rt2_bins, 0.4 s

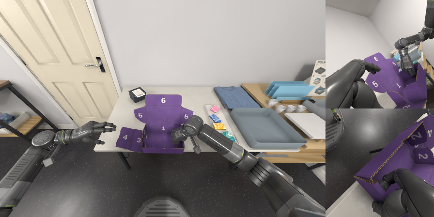R 446 -111 810, 36 -35 -86, -4 92 -39, 13, tips 15 32 123, 22 59 122, 9 59 124, -10 43 56, -22 42 51. L 388 272 948, 26 -70 -67, -24 62 -74, 96, tips 15 13 123, 24 -104 125, 6 -106 125, -10 -40 66, -21 -39 60. Base. Head 0 41. Camera 88 2 1408, 73 0 -68, 0 -100 0

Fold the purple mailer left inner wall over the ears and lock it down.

0 128 128 138 144 140 118 181 128 126 128 129 134 130 126 132 129 128 126 133 128 126 132 128 128 128 128 128 128 0 128 128 128 128 128 128 128 128 128 128 128 128 128 128 128 128 128 128 128 128
